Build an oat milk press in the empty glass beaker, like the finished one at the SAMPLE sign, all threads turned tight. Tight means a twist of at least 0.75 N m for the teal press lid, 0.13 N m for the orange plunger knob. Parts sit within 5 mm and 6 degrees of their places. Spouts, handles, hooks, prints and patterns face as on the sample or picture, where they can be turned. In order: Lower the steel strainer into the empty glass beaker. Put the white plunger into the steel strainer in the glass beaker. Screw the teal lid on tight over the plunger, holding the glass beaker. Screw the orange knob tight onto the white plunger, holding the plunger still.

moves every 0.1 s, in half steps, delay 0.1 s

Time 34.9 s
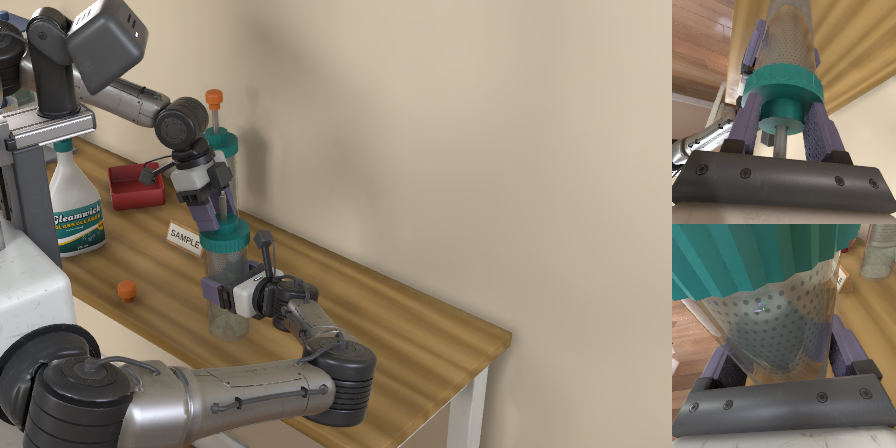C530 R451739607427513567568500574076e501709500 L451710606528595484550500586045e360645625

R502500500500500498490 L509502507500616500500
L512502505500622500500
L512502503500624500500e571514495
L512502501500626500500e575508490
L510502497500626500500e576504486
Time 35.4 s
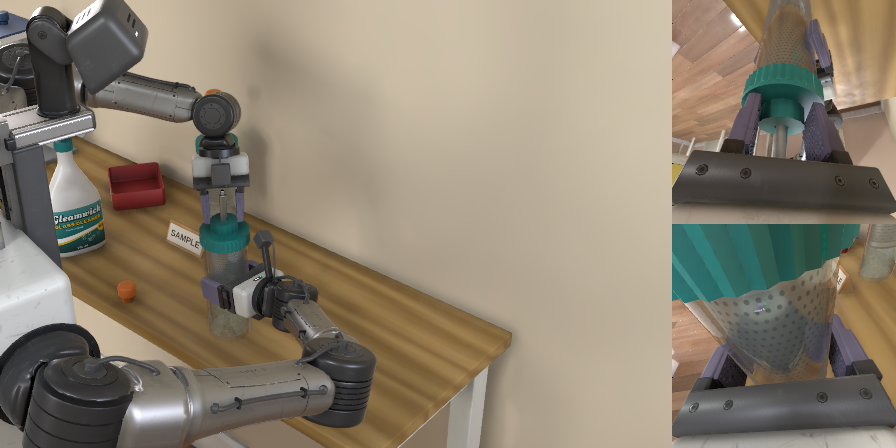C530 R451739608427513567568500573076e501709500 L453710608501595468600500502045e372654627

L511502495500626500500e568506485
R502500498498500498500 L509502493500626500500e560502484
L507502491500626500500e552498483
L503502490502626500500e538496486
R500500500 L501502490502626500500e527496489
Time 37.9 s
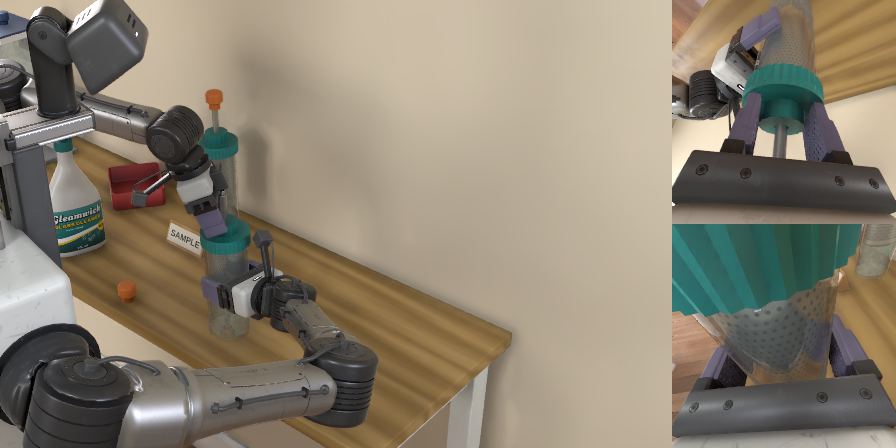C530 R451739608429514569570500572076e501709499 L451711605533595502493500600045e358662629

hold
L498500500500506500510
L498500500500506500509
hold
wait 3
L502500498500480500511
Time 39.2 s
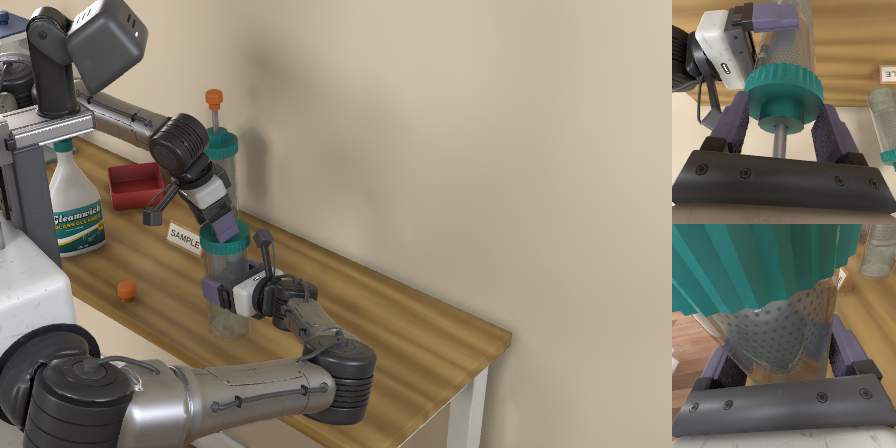C530 R451739607427514567568500574076e501708500 L451711604525595521435500576065e365659629

L511498495500386500500e572478485
L510500497500386500500
L510500499500386500500
L510500501500388500500
L510500505500386500460e548498485
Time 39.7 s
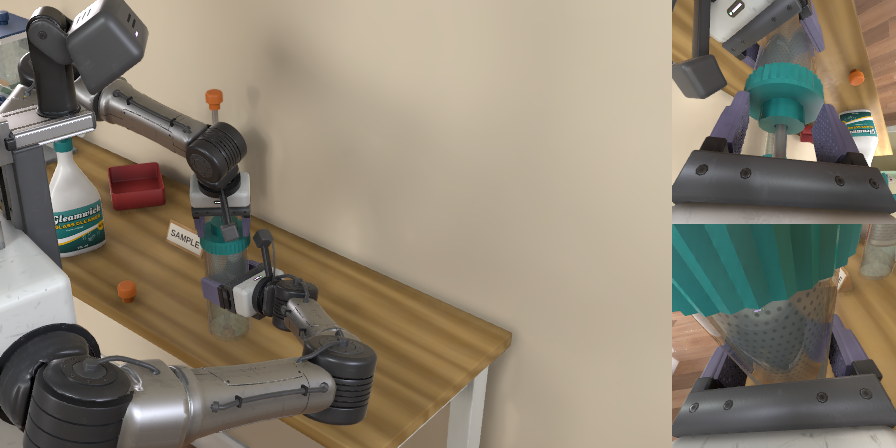C530 R451739607427514567568500573076e501708500 L454711603495595532401500485065e383655625

L510502505500386500460e540496486
L508500505500404500460
L504500502500446500500
L500500502500482500460
L500500500500498500460
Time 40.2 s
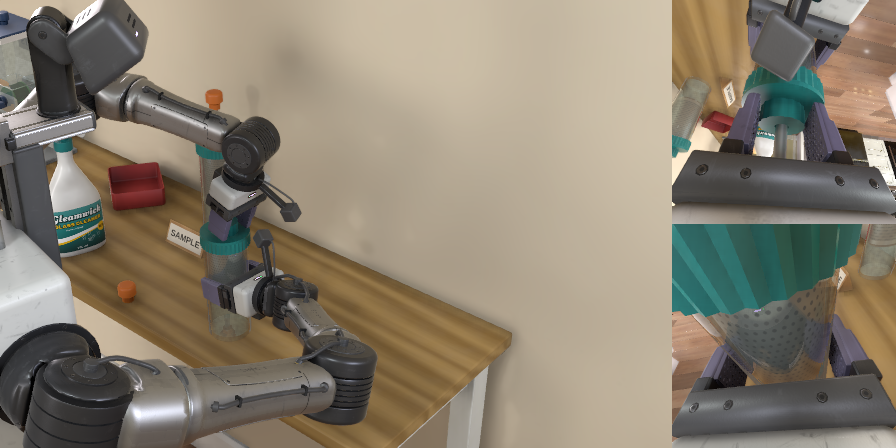C530 R451739607427514567568500574076e501708500 L456711604475595520438500422046e392655622

L500500500500500500490
L500500500500500500490
L500500500500500500490
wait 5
L496500498500550500500
L492500495500590500500
L493500493500578500500
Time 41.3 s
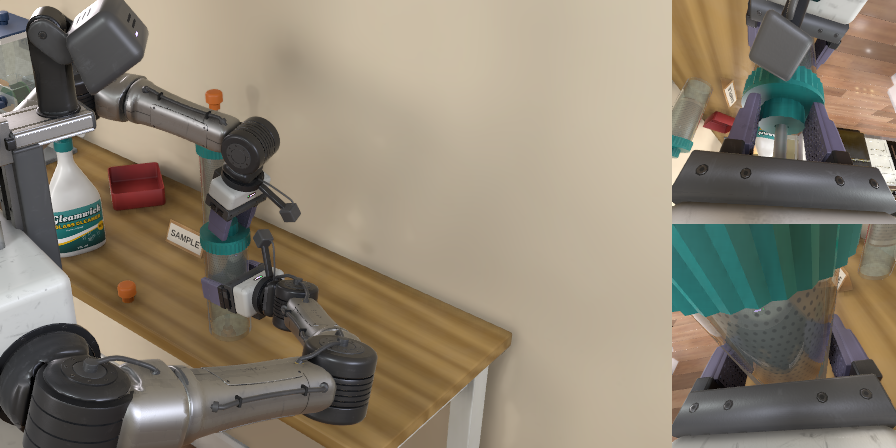C530 R452739608429514569569500572076e501709499 L455711603479595525424500435045e389655623

L496500496500538502500
hold
hold
L500500496498512500514
hold
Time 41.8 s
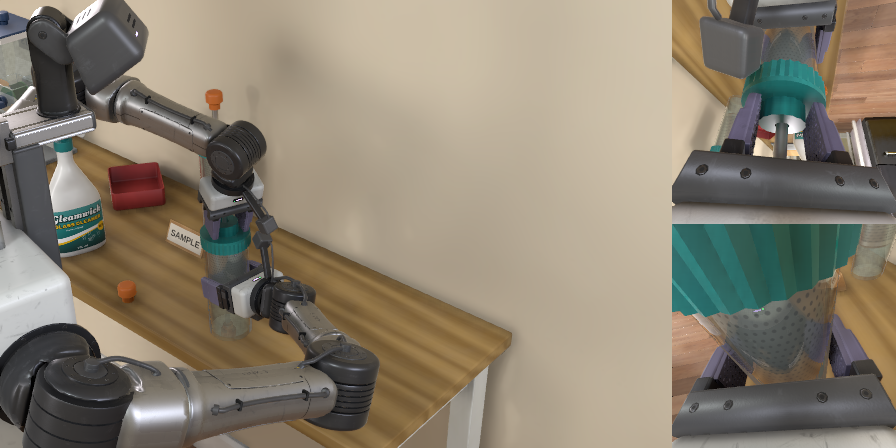C530 R452739608431514571571499570076e502709499 L455711603485594529412501452045e388656624

hold
hold
hold
hold
hold
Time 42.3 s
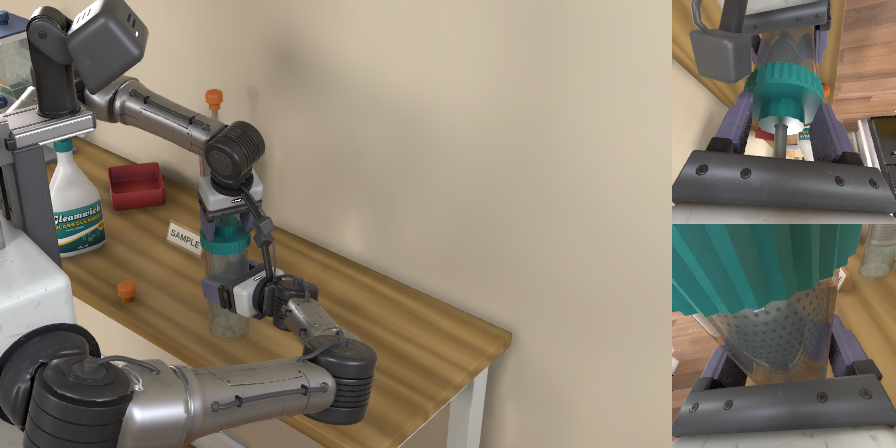C530 R451739607427514567568500574076e501708500 L455711603486595529410500456059e388656624

hold
L500486500500496500500e498486498
L498466500498488500500
L498434500496476498500
L492414501492464495493
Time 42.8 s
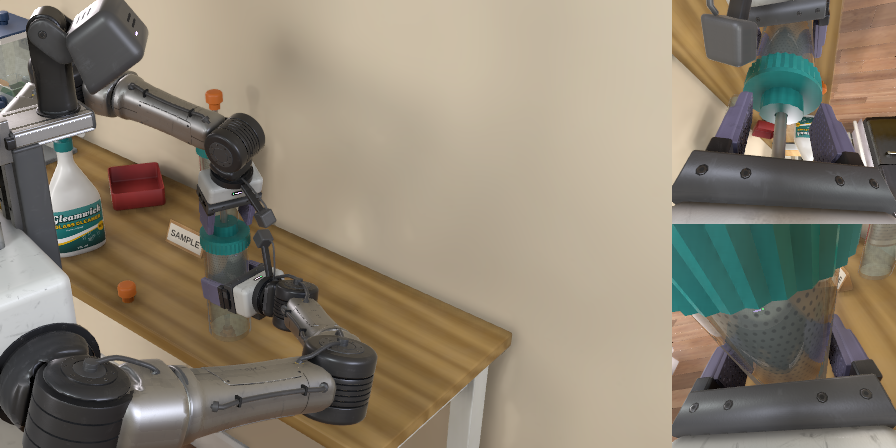C530 R451739607427514567568500573076e501708500 L455707603484595528413500451059e388653623

L475408509491446493500
L456424518489430491500e443470506
L439476528489428489500e424496516
L430532533491434487500e413526523
L428572533495446489500e411546525
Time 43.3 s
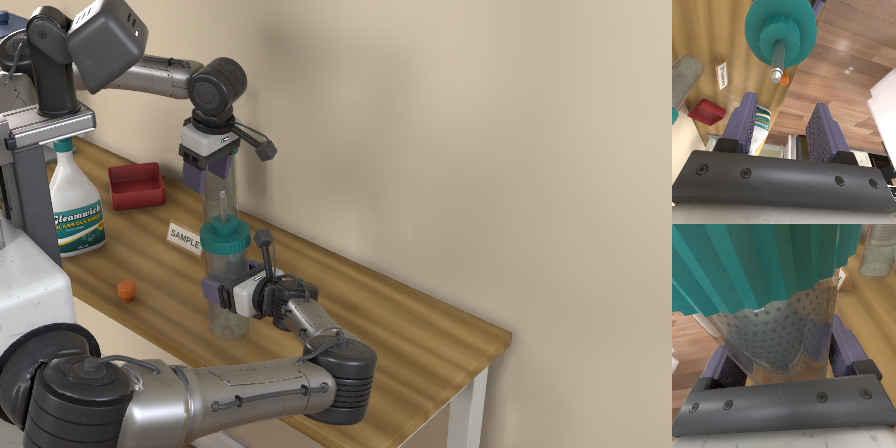C530 R451739607427514567568500573076e501708500 L443693608483598509454500411052e372649626

L434584531497456492500e418550520
L439588530497462494500e424550514
L441588530497464494500e429548509
L441588530499466492500e425546504
L443588530499466492500
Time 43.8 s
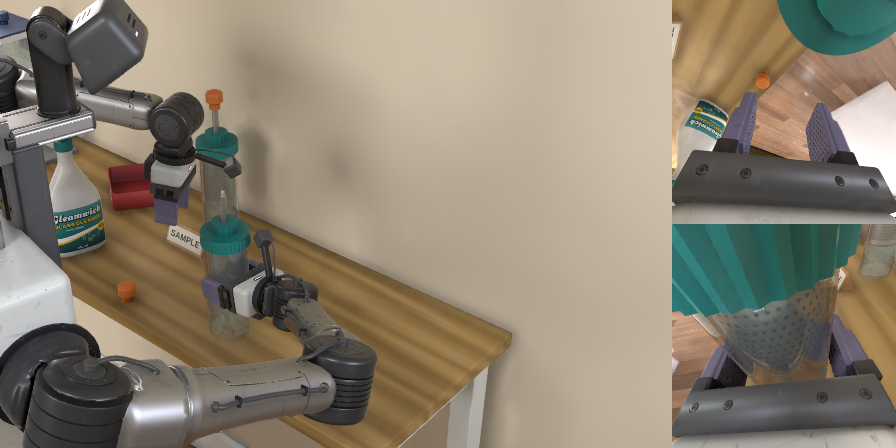C530 R451739607427514567568500573076e501708500 L428713615488599502486500401052e355659629

L443588530501464492500
L443588530501464492500
L441588530501464492500
L441588530501466492500
L443584530503466492500
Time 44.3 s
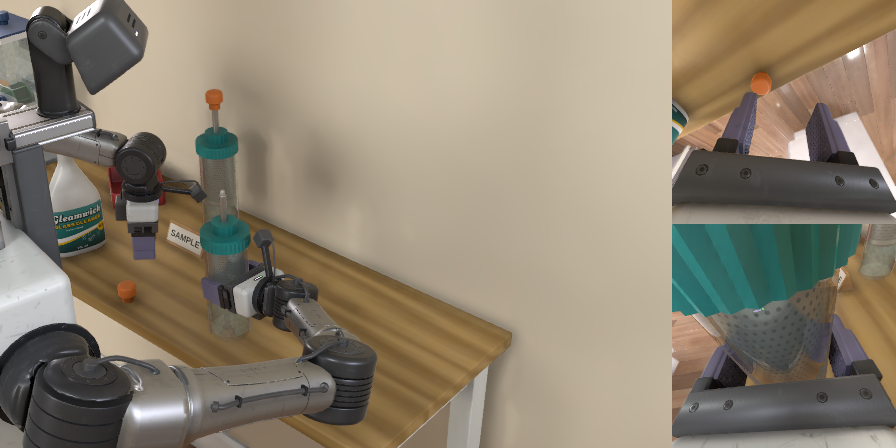C530 R451739607427514567568500573076e501708500 L413736623495600499518500402052e337671628

L449578529503468494500
L460560522502476496500
L472540515500484496500
L487518509
hold
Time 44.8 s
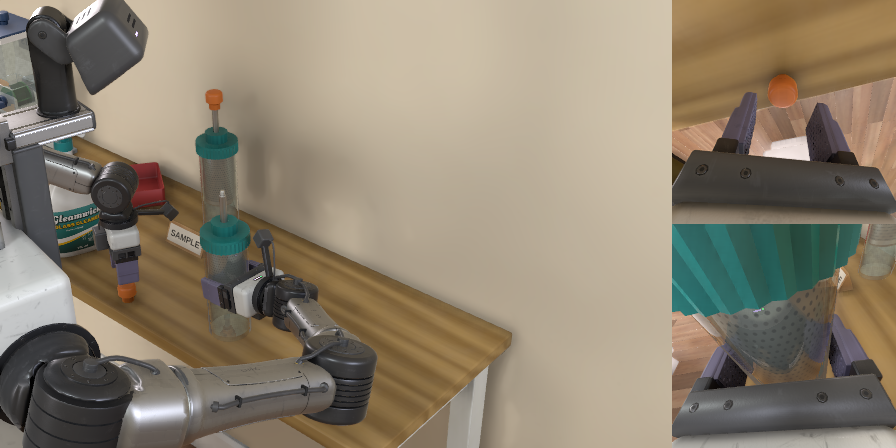C530 R451739607427514567568500573076e501708500 L402752628500600500539500408052e326677624

hold
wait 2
R500500500502500500518 L500510498e506498503
L502522498e512496505
L502534500e515502506
L502538500
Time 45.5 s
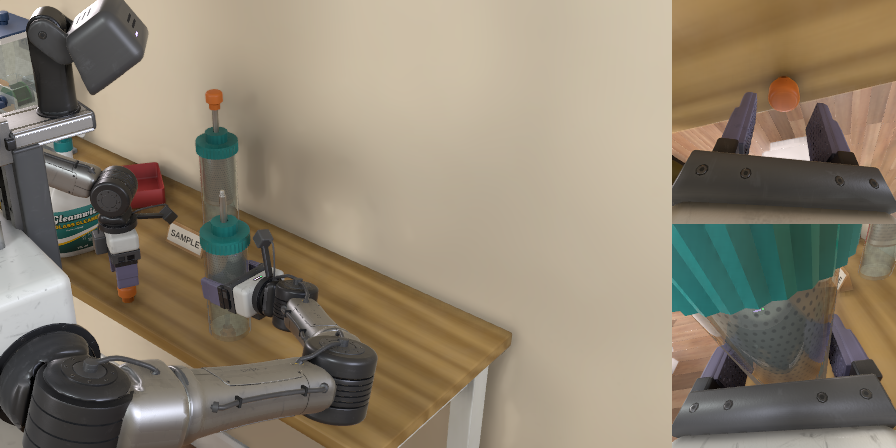C530 R451739607427514567568500573076e501708500 L402754628500600500539500408052e327677625

L498536500
L498528500
L498516500
hold
hold
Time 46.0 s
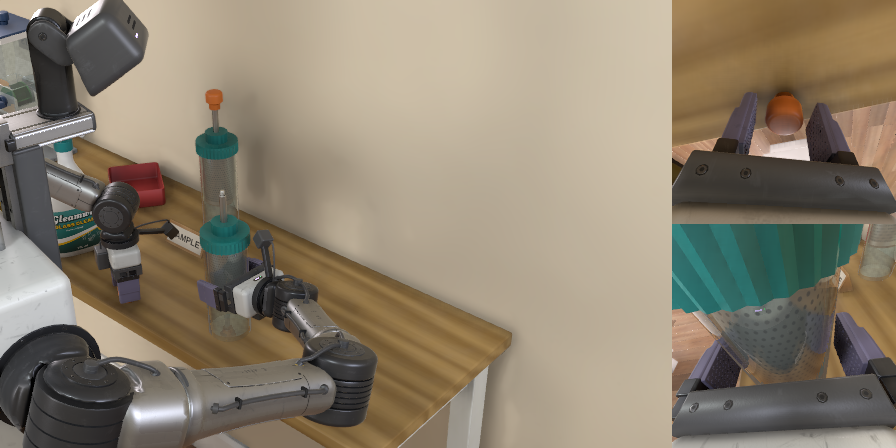C530 R451739607427514567568499573094e501709500 L402762628500600500539500408052e329679625

L500500500500498500460
L500500500500498500460
L500500500500500500460
hold
L500500500500500500460
L500500500500500500463
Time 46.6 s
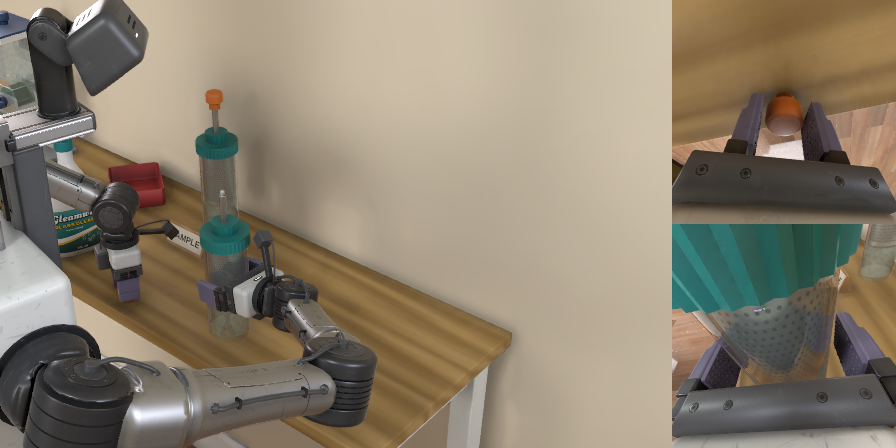C530 R451739607427514567568499573094e501709500 L402762628500600500539500408033e329679625

hold
hold
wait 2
R511496491500500502500 L500484500500490500500
R522490480 L500462500500478500500
R533476469504500504500e529484469 L502430500500462500500
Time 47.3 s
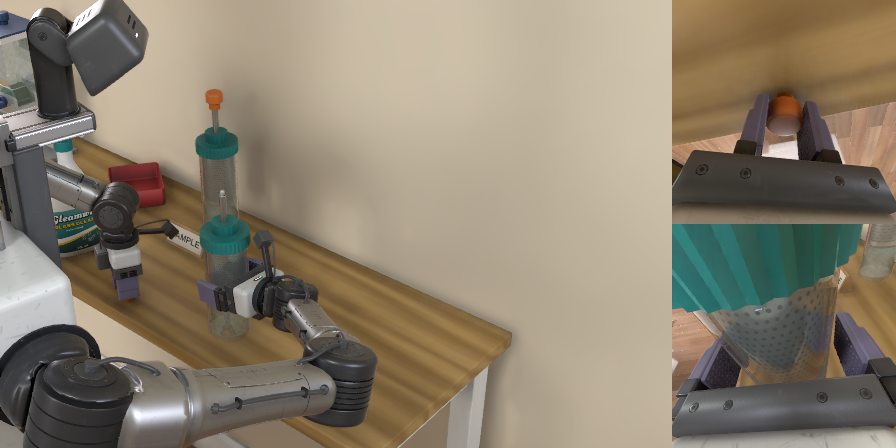C530 R452739607427513567568500573094e502709499 L402761628500600500541500409032e329679625

R538462468506500505500e532482463 L504406498500448500500
R529444477505500507500e530476467 L513392495500438500500
R515430488505500507500 L521390490500432500500
R504420496506500505500 L536392486500430500500
R502420500506500505500 L548400479500430502500
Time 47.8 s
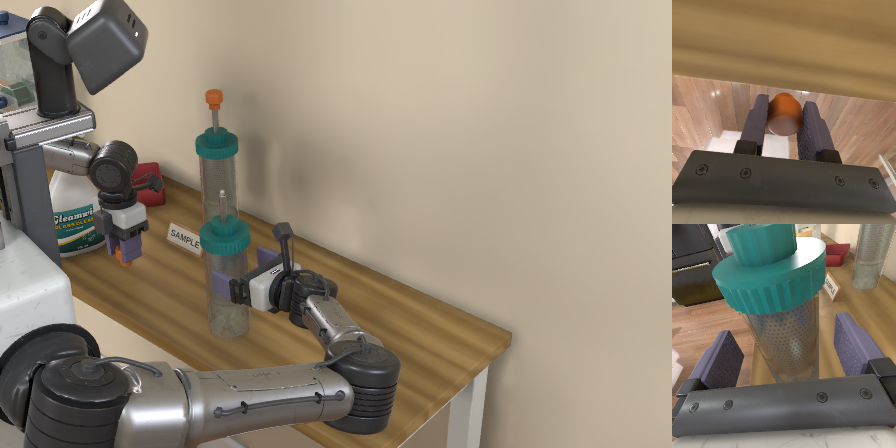C530 R459727601427508568568500573094e509704492 L405738627501600500578500437032e325674624

R500418502506498505500 L563408472500432502500
R498422502503498506460 L572416467500434500500
R493428507503500506460 L576420466500434498500e579456514
R487440513504500504460 L578422466500434500500e583448511
R476462522504500502500 L578424466498434500500
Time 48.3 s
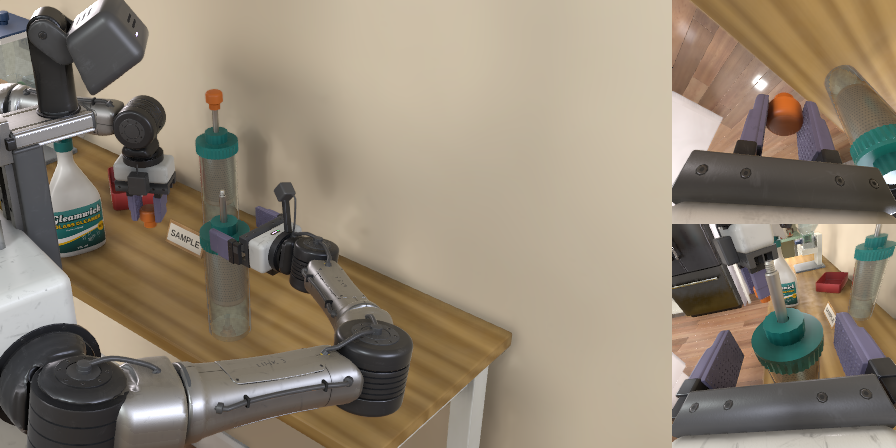C530 R458706601427501568568500573092e512694492 L422712619500600501600500499032e343662628

R469482527502500500460 L580424466498436498500
R469500527500500500460 L578424466500438500500
R473502523500500500460 L578422464500440500500
R487502513500500500460 L578426464500442500500
R495500506500500500460 L574436466500444498500e577450480
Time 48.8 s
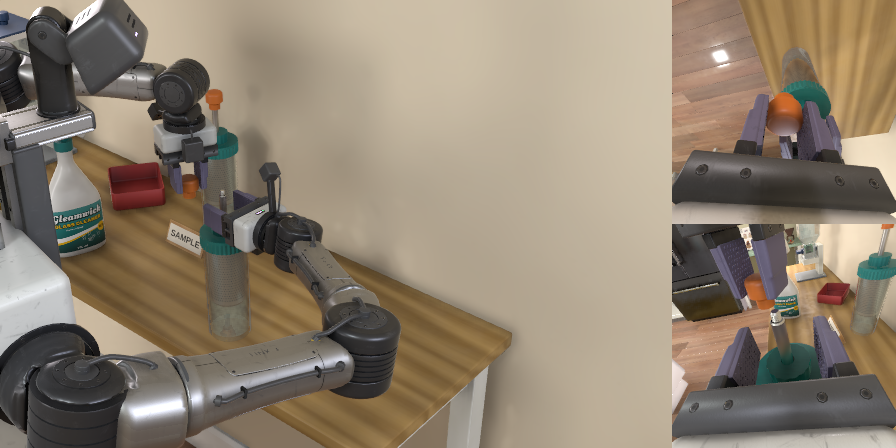C530 R452702607426500568568500574052e508693498 L441694611500600500588500548032e361652628

R502500500500502500460 L557462474500450500500e558462482
R500500498500500500466 L536484484500460500500
L517498494500476500500
hold
hold
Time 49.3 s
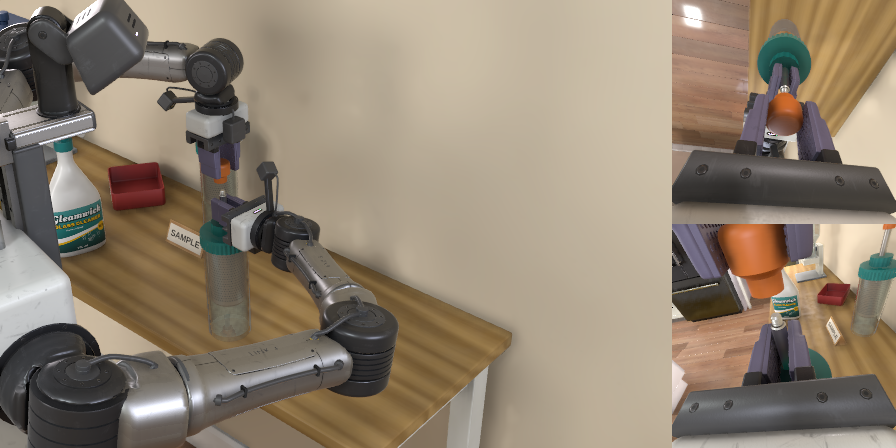C530 R451702608426500568568500574011e508694498 L453685605500600500563500578032e374645624

L500502500
hold
hold
L500506500500494500500
L500514500500486500500
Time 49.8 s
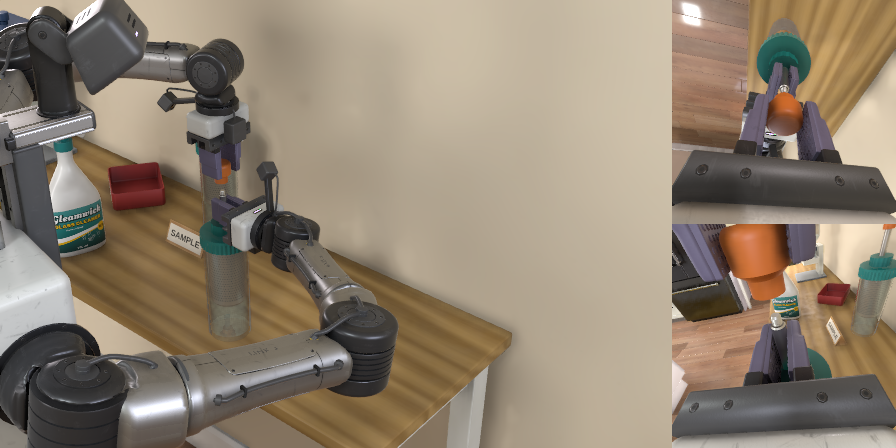C530 R451702608426500568568500574011e508694498 L454685605500600500563500578032e374645624

L502518500500482500500
L502516500500482500500
L502514500
L500512500
L500510500
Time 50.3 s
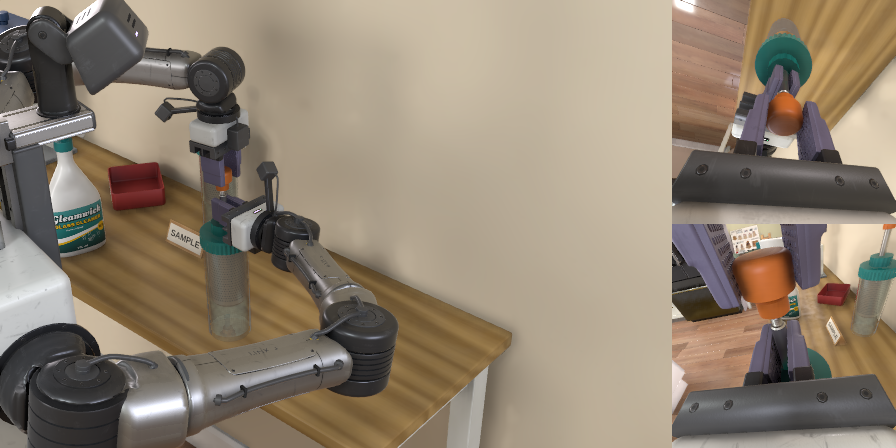C530 R451702608426500568568500574011e508694498 L454689605500600500553500585032e375646624

L500508500
L500504500
hold
hold
L498502500500550500500
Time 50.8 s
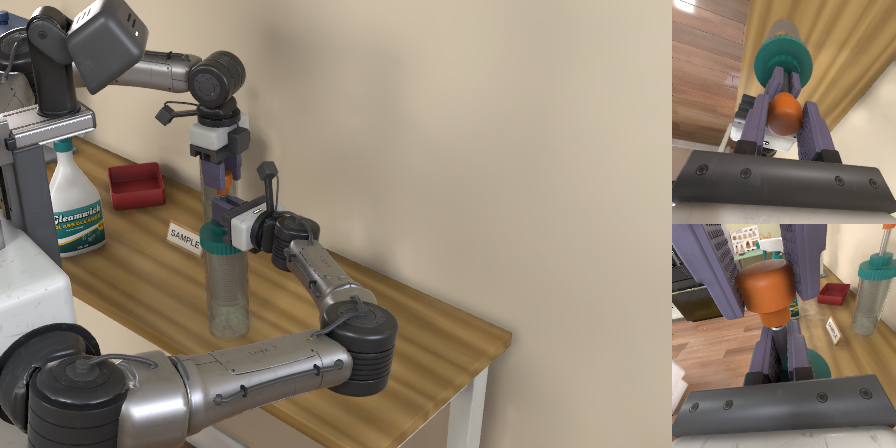C530 R451702608426500568568500574011e508694498 L454690605500600500553500585032e375646624

L498502500500600500500e498510504
R500500500 L498502500500624500500
L500502500500626500500
L500502500500626500500e502516504
L498502500500626500500
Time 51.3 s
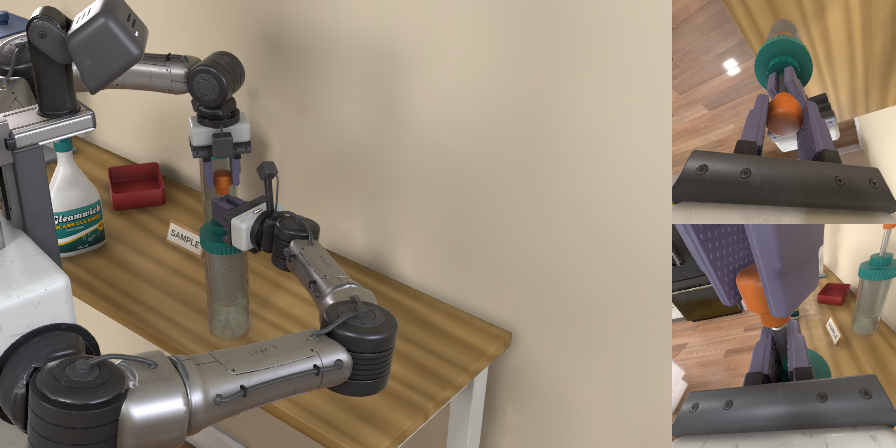C530 R451702608426500568568500574011e508694498 L454690605500600500600500501032e375650626

L498502500500626500500
L498502500500626500500e502516504
L500502500500626500500
L500502500500626500500
L500502500500626502500e502512502
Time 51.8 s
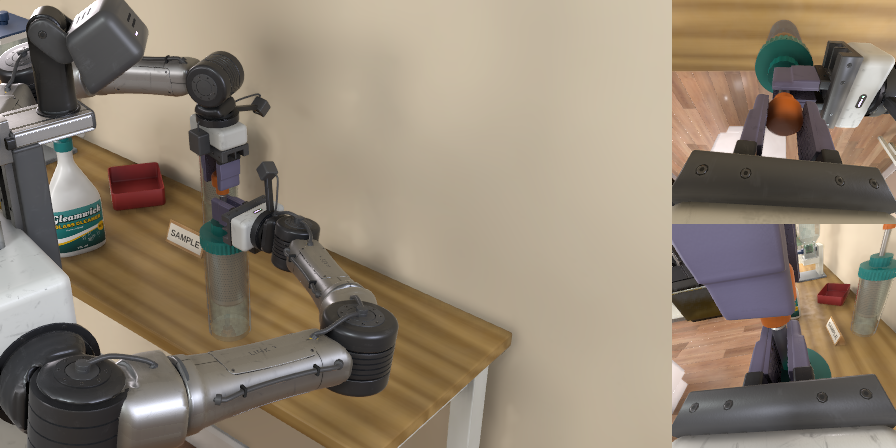C530 R451702608426500568568500574011e508694498 L454690605500600500544500410032e375654627

L500502500500626500500
L500502502500626500500
L500502502500626500500e502512502
L500502500500626500500
L500502500500626500500
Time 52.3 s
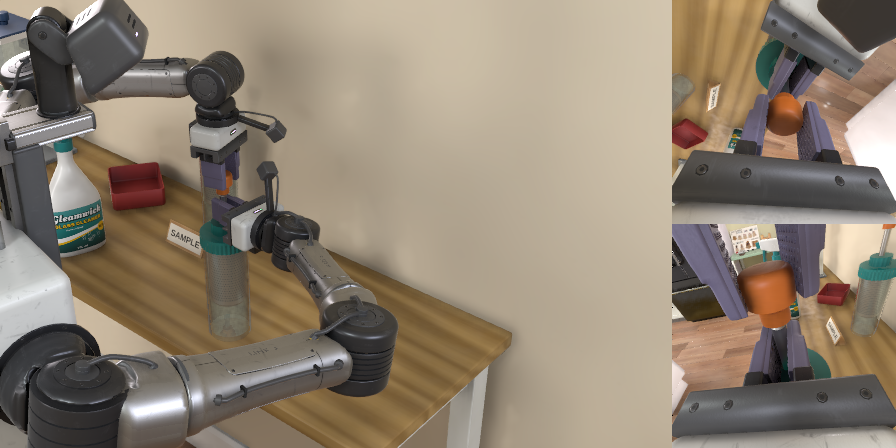C530 R451702608426500568568500574011e508694498 L454690606500600500448500415032e376657627

L500502500500626500500e502512502
L500502500502626500500
L500502500502626500500
L502502500500626500500e504508500
L502502500500626500500
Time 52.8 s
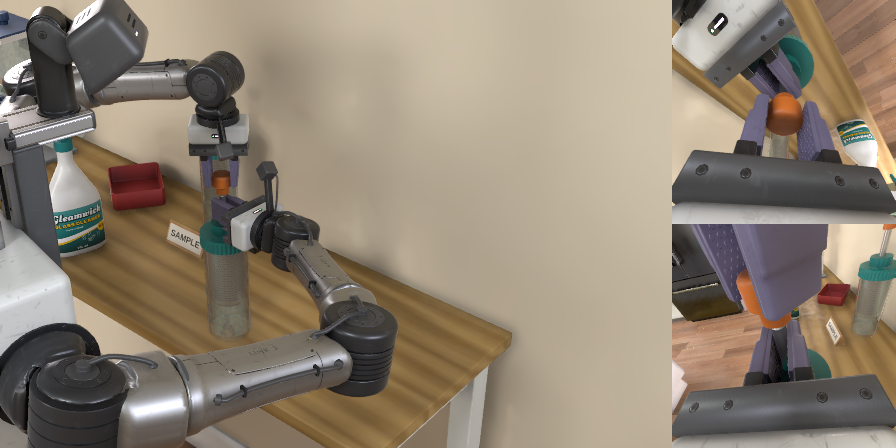C530 R451702608426500568568500574011e508694498 L454690606500600500400500510032e376660628

L500502498500626500500
L500502498500628500500
L500502498500628500500e504508500
L500502498500626500500
L500502500500618500500
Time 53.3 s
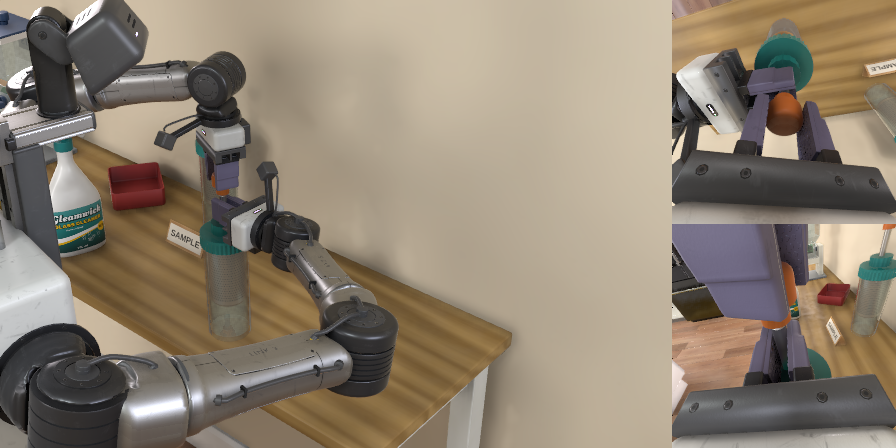C530 R451702608426500568568500574011e508694498 L454690605500600500466500594032e378663628

L500502500500576500500
L500502500500530500500
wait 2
L500502500500500500510
L500502500500500500509
hold
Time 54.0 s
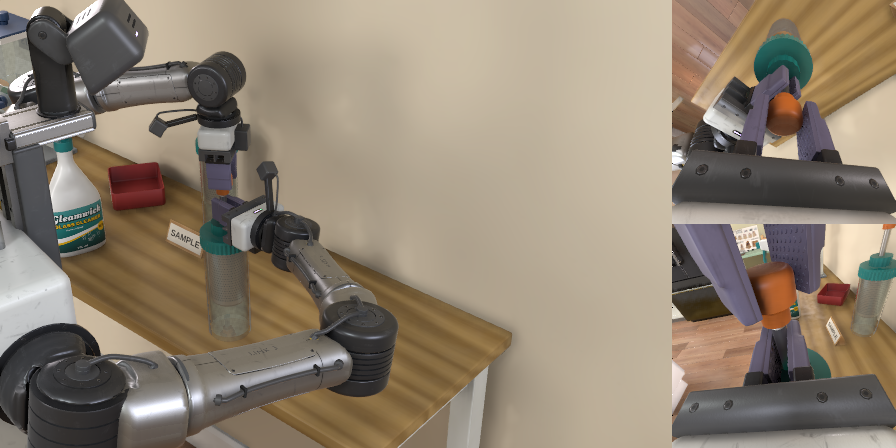C530 R451702608426500568568500574011e508694498 L454690605500600500511500599032e378664628

hold
hold
hold
L500498500500490500513
L500498500500450500500e496490500
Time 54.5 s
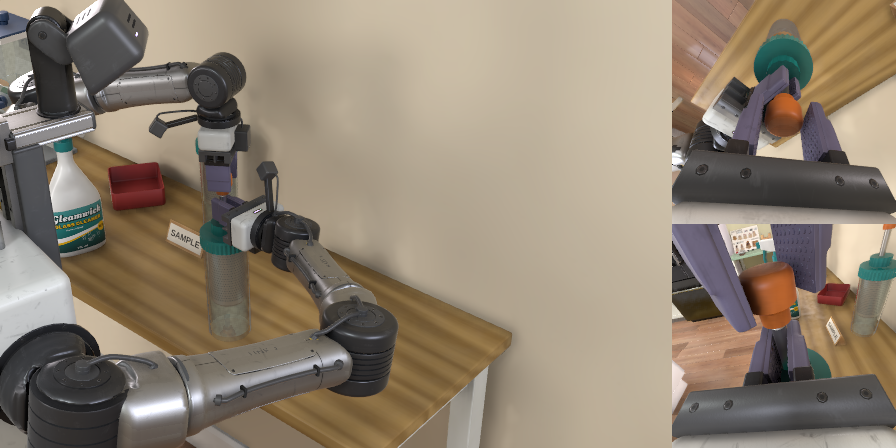C530 R451702608426500568568500574011e508694498 L454691605500600500509500600041e378664628

L500496500500404500500
L500496500500378500500
L500498500500374500500e496490500
L500500502500374500500
L498500502500374500500e494488499
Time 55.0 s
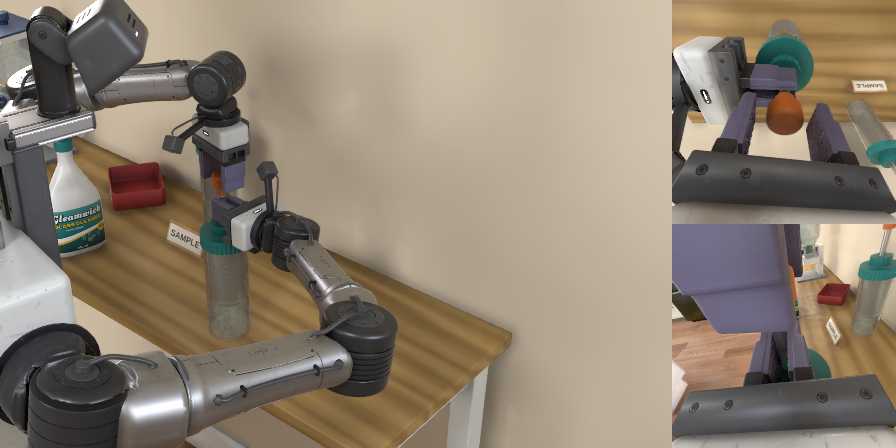C530 R451702608426500568568500574011e508694498 L454690605500600500429500570054e377662628

L498500500500374500500
L498500500500374500500e498486498
L500502500500374500500
L500500500500374500500
L500500500500374500500e496484498
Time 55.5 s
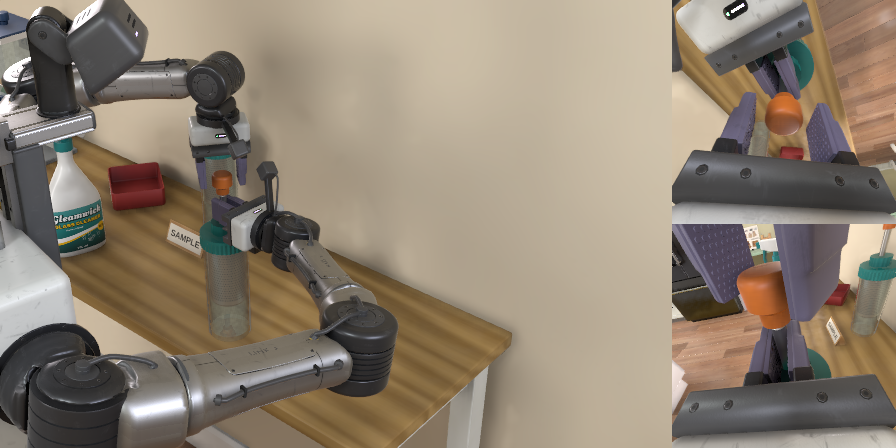C530 R451702608426500568568500574011e508694498 L454690606500600500410500456054e376659627

L498500500500374500500
L498500500500374500500
L500500498500374500500e498488498
L500500498500374500500
L500500498500374500500
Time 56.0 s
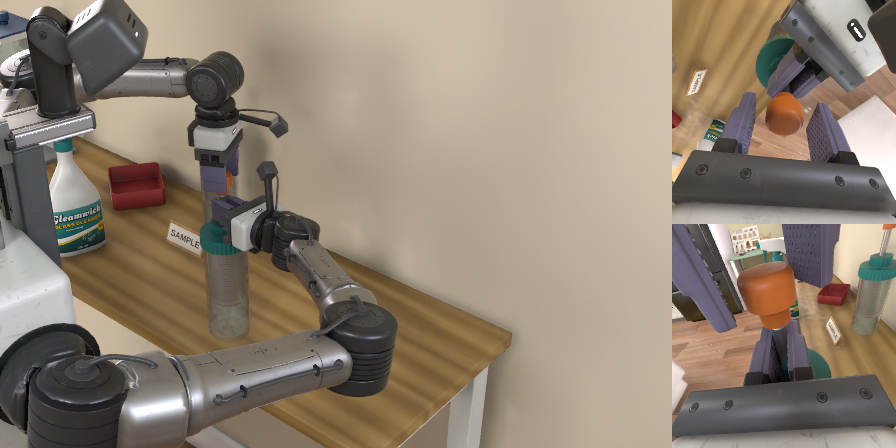C530 R451702608426500568568500574011e508694498 L454690605500600500501500400054e375655627

L500500500498374500500e494484497
L500500500500374500500
L500498500500374500500
L502500498500374500500
L502500500500374500500e498482496
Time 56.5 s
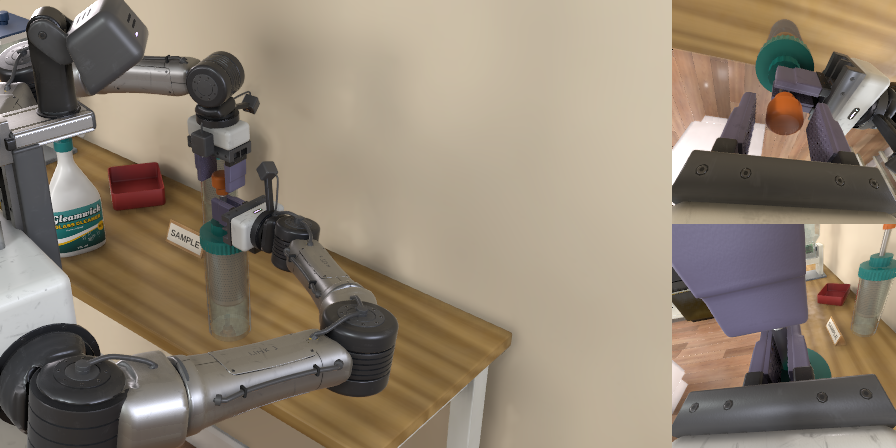C530 R451702608426500568568500574011e508694498 L454690605500600500585500447054e375653626

L500500500500374500500
L500500500500374498500
L500500500500374500460e498486496
L502500500500374500460
L502500500500382500460e499480494
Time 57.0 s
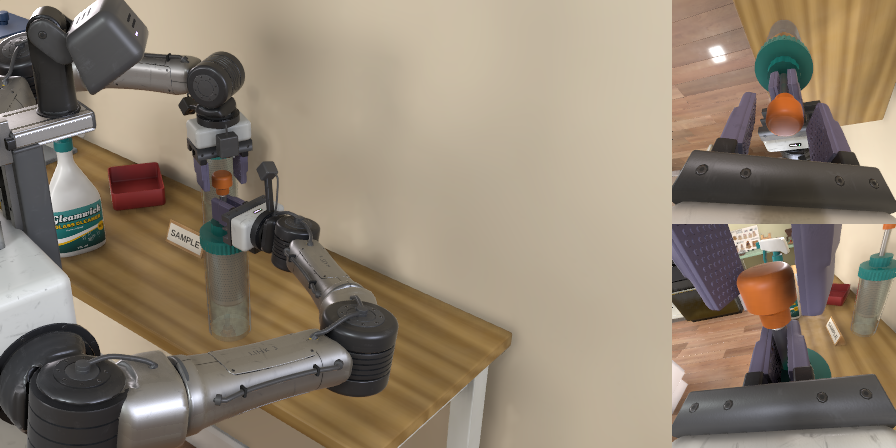C530 R451702608426500568568500574011e508694498 L454690605500600500584500554054e375649625

L500500500500424500500
L500500500500470500500
L500500500500494500460
L500500500500500500463
hold
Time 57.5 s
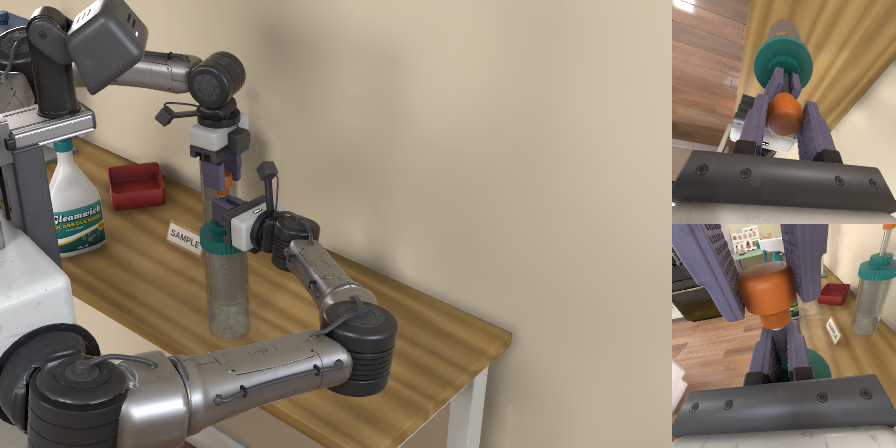C530 R451702608426500568568500574011e508694498 L454690605500600500552500585031e375646624

hold
hold
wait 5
L500500500500550500500
L500502498500600500500
L500502498500624500500e497516506
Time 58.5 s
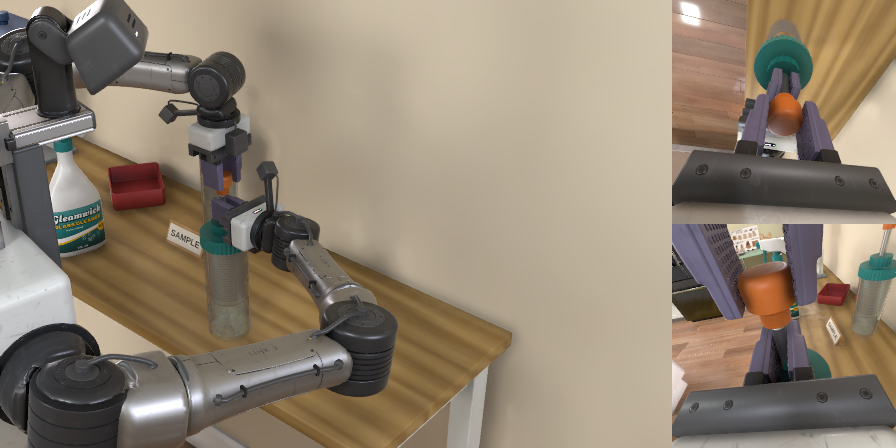C530 R451702608426500568568500574011e508694498 L454690605500600500570500571030e375647625

L498502500500626500500
L498502500498626500500
L498502500498626500500e500516504
L500502500500626500500
L500502500500626500500
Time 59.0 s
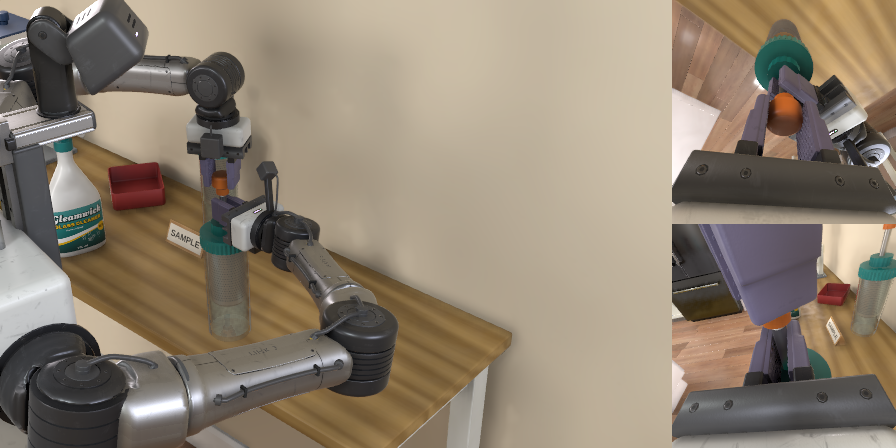C530 R451702608426500568568500574011e508694498 L454690605500600500590500457030e375652626

L500502500500626500500e502516504
L498502500500626500500
L498502500500626500500
L500502502500626500500e502510502
L500502500500626502500
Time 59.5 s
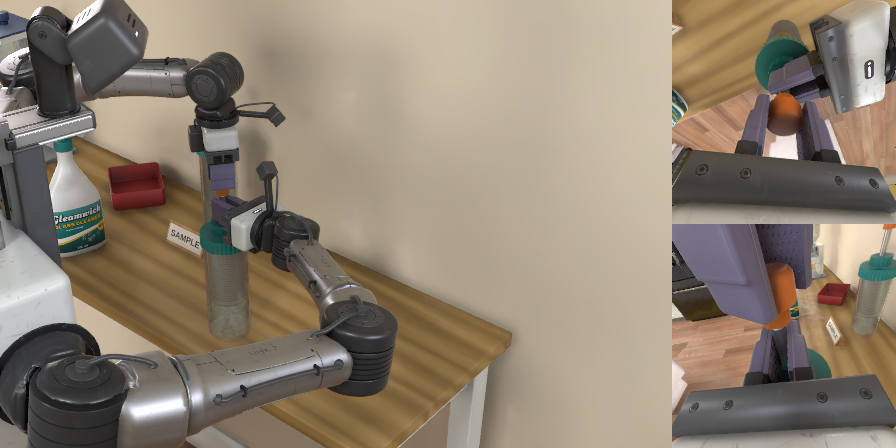C530 R451702608426500567567500574011e508693498 L454690605500600500512500401030e375655627

L500502500500626500500
L500502500500626500500e502514502
L500502500500626500500
L500502500500626500500
L500502500500626500500e504508500
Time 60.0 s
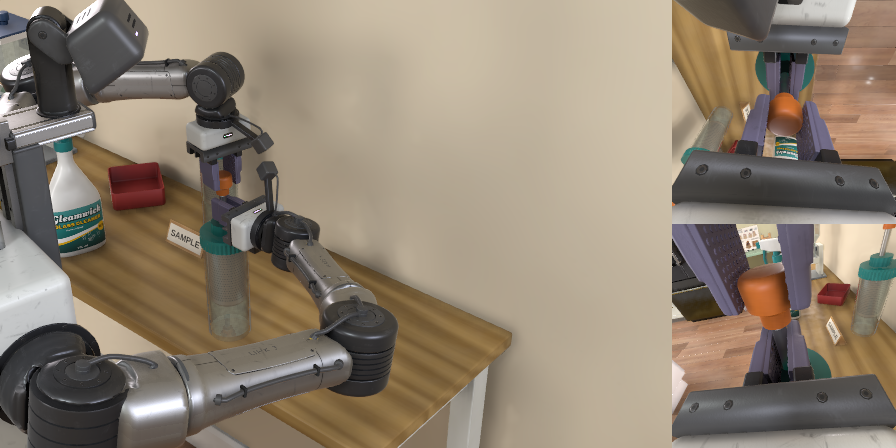C530 R451702608426500568568500574011e508694498 L454691606500600500416500446030e376658627

L502502500500626500500
L500502500500626500500
L500502500500626500500e506510501
L500502500500626500500
L500502500500626500500
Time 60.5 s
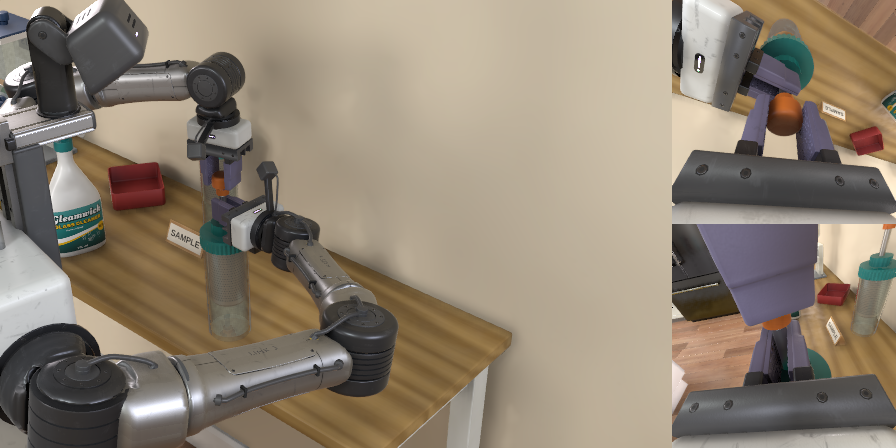C530 R451702608426500568568500574011e508694498 L454691606500600500415500553030e377661628

L500502498500626500500e504508500
L500502498500626500500
L500502498500618500500
L500502500500576500500
L500502500500530500500
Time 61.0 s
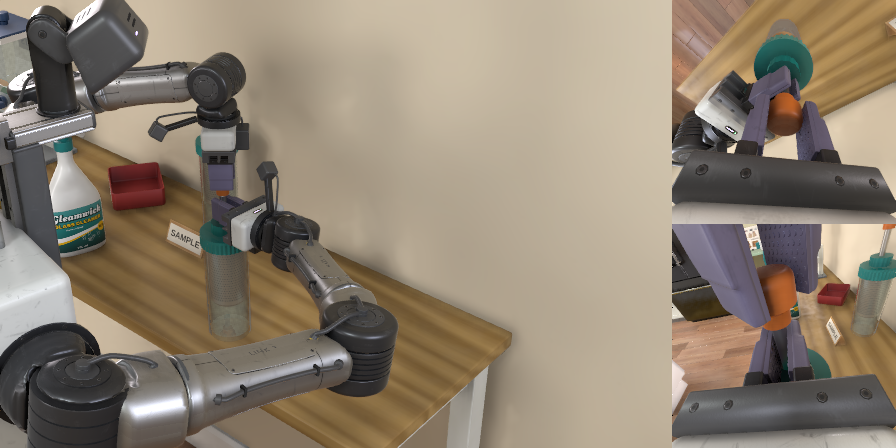C530 R451702608426500568568500574011e508694498 L454691605500600500508500600030e378664628

hold
L500502500500500500500
hold
L500502500500500500510
L500502500500498500509
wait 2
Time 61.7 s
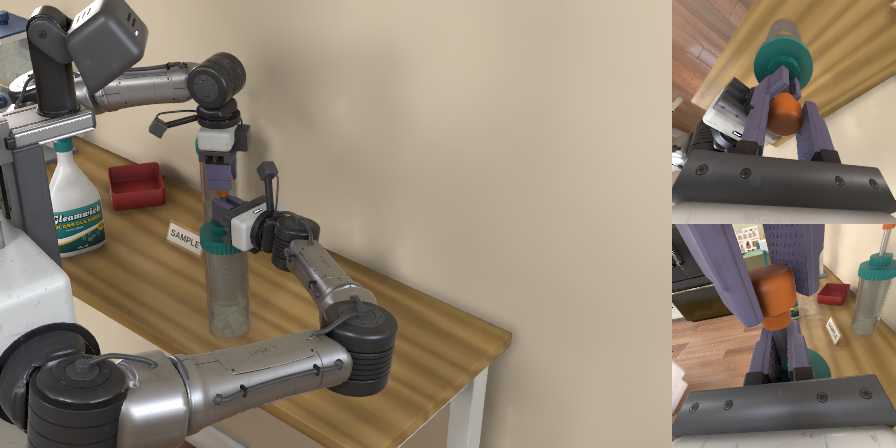C530 R451702608426500568568500574011e508694498 L454691605500600500511500599034e378664628

hold
hold
L500498500500492500514
L500496500500450500500e496490500
L500496500500404500500
L500498500500380500500
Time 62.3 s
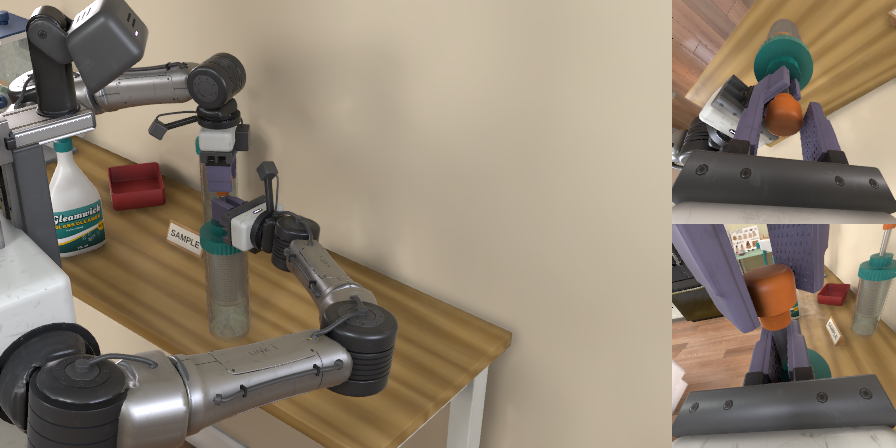C530 R451702608426500568568500574011e508694498 L454691605500600500497500600039e378664628

L500500500500376500500e494488499
L500500502500374500500
L498500502500374500500
L498500500500374500500e494488499
L500500500500374500500
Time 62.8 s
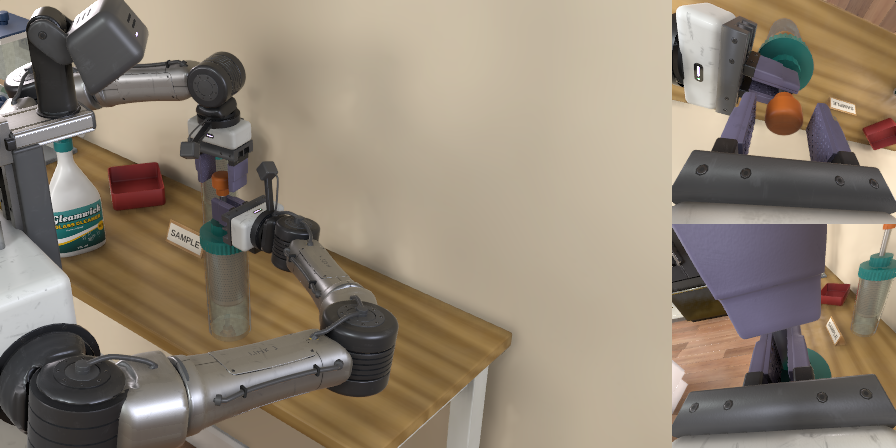C530 R451702608426500568568500574011e508694498 L454691606500600500406500533053e376661628

L500500500500374500500
L500500500500374500500e498488498
L498500500500374500500
L498500500500374500500
L500500498500374500500e498486498
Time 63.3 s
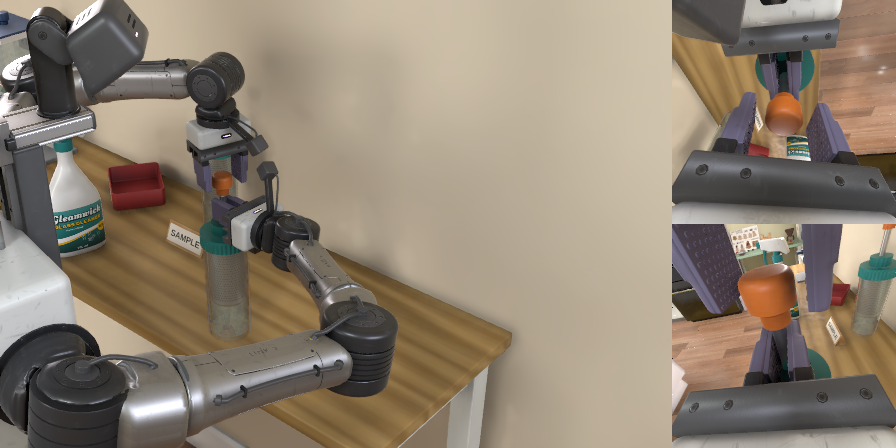C530 R451702608426500568568500574011e508694498 L454691606500600500429500429053e376658627

L500500498500374500500
L500500500500374500500
L500500500498374500500e496486498
L500498498498374500500
L500500498500374500500
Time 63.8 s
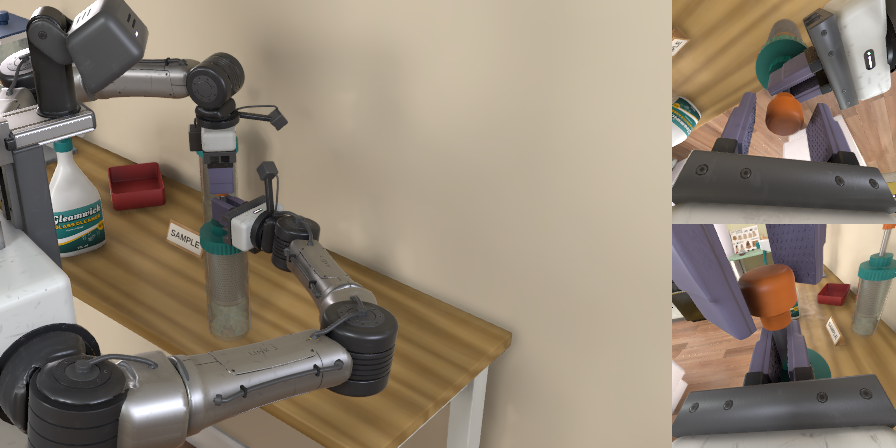C530 R451702608426500568568500574011e508694498 L454690605500600500533500406053e375654627

L500502500500374500500e498484496
L502500500500374500500
L500498500500374500500
L502500500500374500500
L500502500500374500500e498482496
